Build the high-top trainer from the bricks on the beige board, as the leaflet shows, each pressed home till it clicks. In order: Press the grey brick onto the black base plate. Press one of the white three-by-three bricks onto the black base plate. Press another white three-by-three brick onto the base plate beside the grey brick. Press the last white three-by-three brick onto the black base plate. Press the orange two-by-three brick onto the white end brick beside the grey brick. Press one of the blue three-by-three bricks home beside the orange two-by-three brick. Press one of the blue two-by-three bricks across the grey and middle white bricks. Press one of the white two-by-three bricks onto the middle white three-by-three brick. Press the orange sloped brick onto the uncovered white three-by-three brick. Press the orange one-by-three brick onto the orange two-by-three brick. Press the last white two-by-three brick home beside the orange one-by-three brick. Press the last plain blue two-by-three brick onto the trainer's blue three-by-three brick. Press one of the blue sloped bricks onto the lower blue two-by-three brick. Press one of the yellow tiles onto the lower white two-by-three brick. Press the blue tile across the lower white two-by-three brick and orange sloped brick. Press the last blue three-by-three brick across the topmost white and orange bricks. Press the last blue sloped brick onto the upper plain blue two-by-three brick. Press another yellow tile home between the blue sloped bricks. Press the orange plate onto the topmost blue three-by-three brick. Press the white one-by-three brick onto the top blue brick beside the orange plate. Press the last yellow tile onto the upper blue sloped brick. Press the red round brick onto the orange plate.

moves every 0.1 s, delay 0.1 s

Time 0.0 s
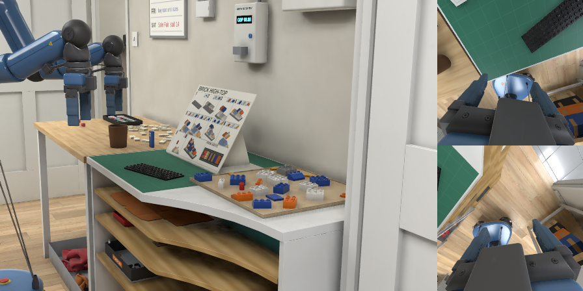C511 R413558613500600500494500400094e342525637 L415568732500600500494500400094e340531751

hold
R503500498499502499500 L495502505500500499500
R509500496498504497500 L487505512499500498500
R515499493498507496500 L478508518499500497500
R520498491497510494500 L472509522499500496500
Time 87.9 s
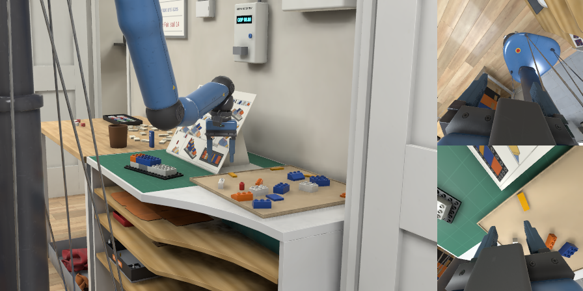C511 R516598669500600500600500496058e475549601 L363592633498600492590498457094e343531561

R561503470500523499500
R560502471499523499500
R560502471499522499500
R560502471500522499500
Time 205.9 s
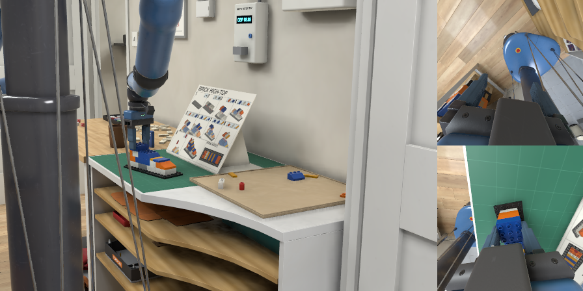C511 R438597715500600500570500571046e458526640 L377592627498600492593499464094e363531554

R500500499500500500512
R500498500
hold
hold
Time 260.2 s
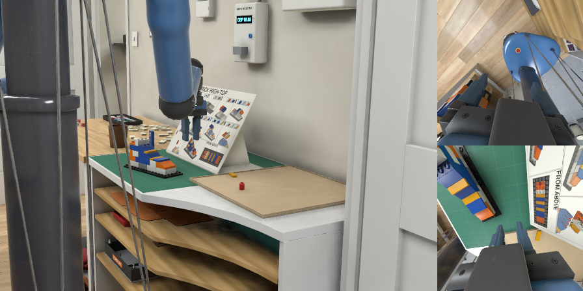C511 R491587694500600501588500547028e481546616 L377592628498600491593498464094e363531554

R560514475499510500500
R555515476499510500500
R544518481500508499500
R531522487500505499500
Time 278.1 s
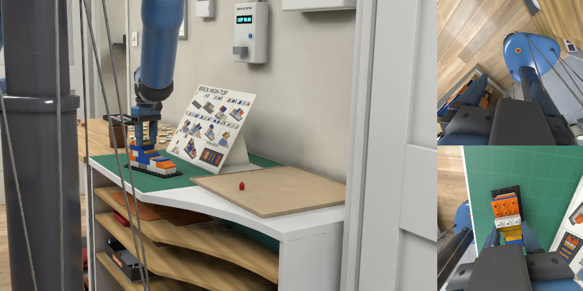C511 R445593710500600500570500571047e463534633 L377592628498600492593499464094e363531554

R500508499
R500509499
R501510499
hold
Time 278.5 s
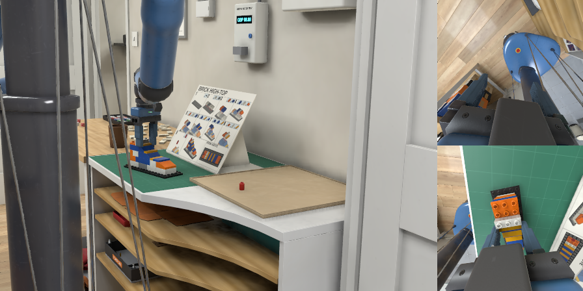C511 R445593710500600500570500571047e463534633 L377592627498600492593499464094e363531554

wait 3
R500504499
R500499499499499500511
R500498499
R500498500500500500500
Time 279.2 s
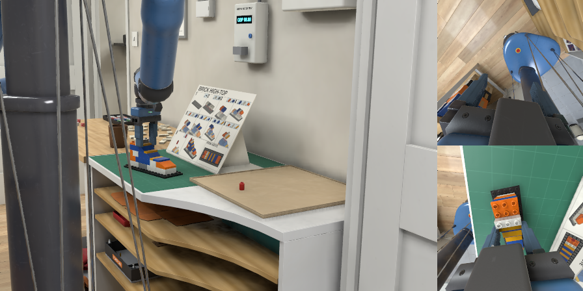C511 R445593710500600499570500571047e463535632 L377592628498600491593499464094e363532554

hold
R500498499
hold
hold
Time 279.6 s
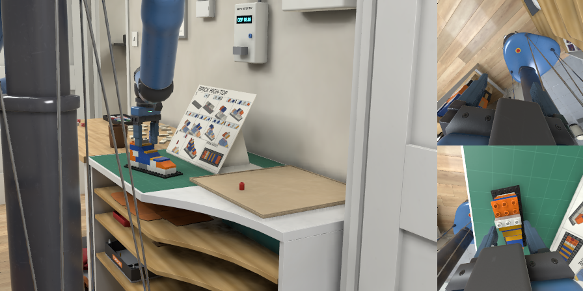C511 R445592710500600500570500571058e463535632 L377592628498600492593499464094e363531554

R500496501
R500491500
R500489500
R501491500
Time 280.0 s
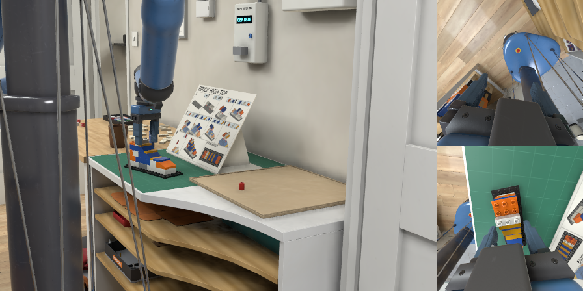C511 R445590710500600500570500571058e463535632 L377592628498600491593499464094e363531554

R501494500
R500498500500501500500
R500500500
R500500500500500500463
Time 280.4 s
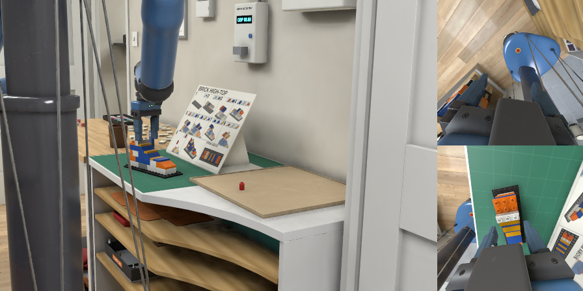C511 R445588710500600500571500571058e463534632 L377592628498600491593499464094e363531554

hold
hold
hold
hold
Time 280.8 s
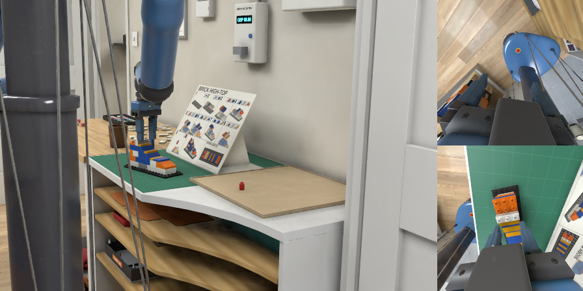C511 R445588710500600500571500571027e463534632 L377592628498600491593499464094e363531554

hold
hold
R500504500
R500507500
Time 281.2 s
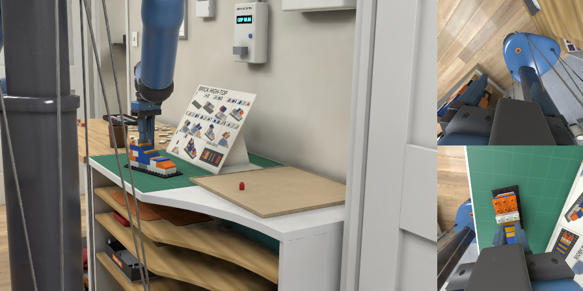C511 R445589710500600500571500571021e463534632 L377592628498600491593499464094e363531554

R500508499
R500507500
R500506500
R500506500
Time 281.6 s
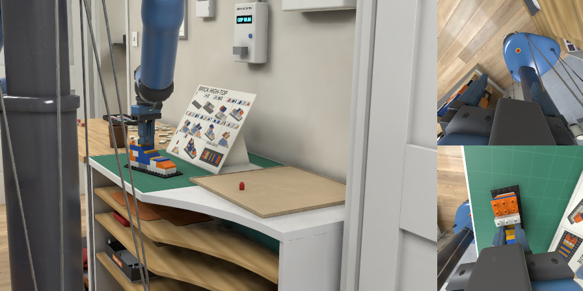C511 R445592710500600500571500571021e463535632 L377592628498600491593499464094e363531554

R500507499
R500509499
R500510499
hold
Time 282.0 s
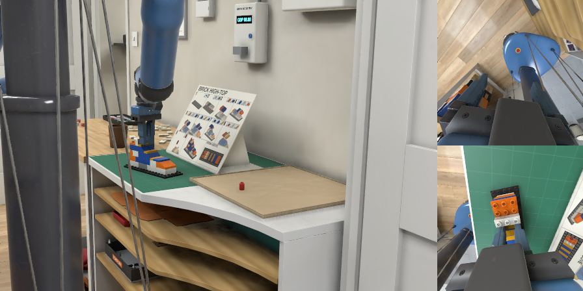C511 R445592710500600501571500571021e463534632 L377592627498600492593499464094e363531554

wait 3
R500503499
R500497499
R500493500
R501490499
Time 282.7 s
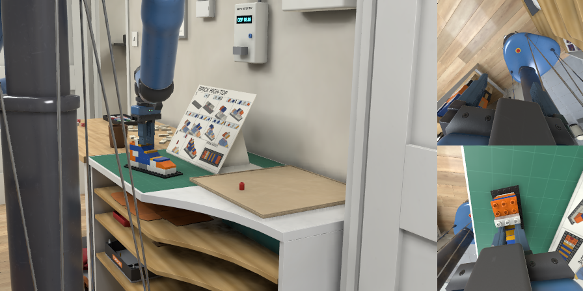C511 R445591710500600500571500571021e463535632 L377592628498600491593499464094e363532554

R507489493501499500500
R515490486
R525494478501498501500
R534500470501497502507
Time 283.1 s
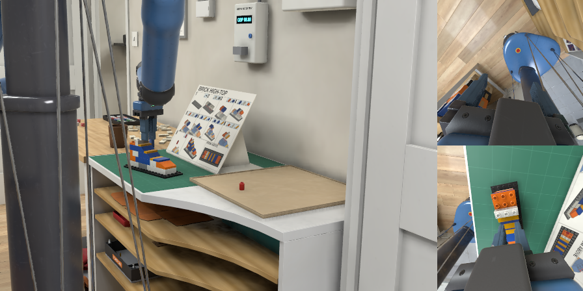C511 R450587706500600501570499572021e466540626 L377592628498600491593498464094e363531554

R541505463500497502500
R545508460500497501500
R546510459501497501500
R546510458501496501500
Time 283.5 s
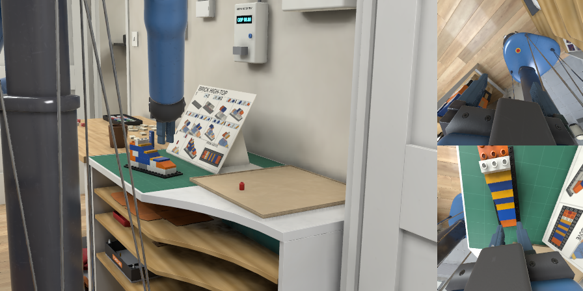C511 R468589690497600502566500575028e475549609 L377592628498600491593499464094e363531554

R545509458501496502500
R546510459501496502500
R546510459501497501500
R546509459501497501500
